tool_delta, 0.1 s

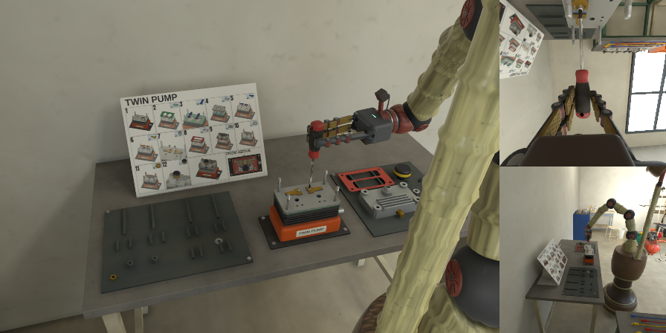R 171 503 820, -95 5 -31, 32 2 -95, 32. Base. Camera 1582, 0 59 81, 100 0 0

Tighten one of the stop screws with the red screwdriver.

R500500500500500500490 B500500500
